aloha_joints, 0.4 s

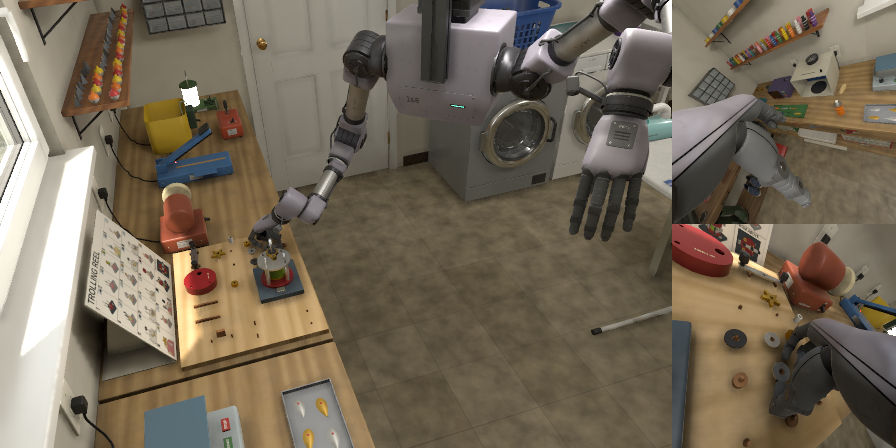R joints -22 19 94 -21 -73 99, 266 -495 22, 0 -2 -100, 8 -100 2, 20, tips 15 22 109, 23 70 110, 5 43 74, -11 40 66, -27 38 59. L joints -23 142 75 -27 43 166, 592 425 635, 0 0 -100, -100 0 0, 96, tips 15 12 123, 26 -105 124, 5 -106 125, -16 -106 122, -40 -102 103. Torso joints 754. Base. Camera 1357 447 1127, -69 -42 -59, -48 88 -7
[-0.403, 2.484, 1.306, -0.465, 0.747, 2.904, 1.00, 0.015, 0.012, 0.123, 0.026, -0.105, 0.124, 0.005, -0.106, 0.125, -0.016, -0.106, 0.122, -0.040, -0.102, 0.103, -0.389, 0.337, 1.633, -0.371, -1.274, 1.733, 0.21, 0.015, 0.022, 0.109, 0.023, 0.070, 0.110, 0.005, 0.043, 0.074, -0.011, 0.040, 0.066, -0.027, 0.038, 0.059, 0.754, 0.000, 0.000, 0.000]

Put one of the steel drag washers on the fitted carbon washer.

[-0.403, 2.484, 1.306, -0.465, 0.747, 2.904, 1.00, 0.015, 0.012, 0.123, 0.026, -0.105, 0.124, 0.005, -0.106, 0.125, -0.016, -0.106, 0.122, -0.040, -0.102, 0.103, -0.389, 0.337, 1.633, -0.371, -1.274, 1.733, 0.12, 0.015, 0.025, 0.109, 0.022, 0.060, 0.110, 0.005, 0.044, 0.074, -0.011, 0.040, 0.066, -0.027, 0.037, 0.059, 0.754, 0.000, 0.000, 0.000]
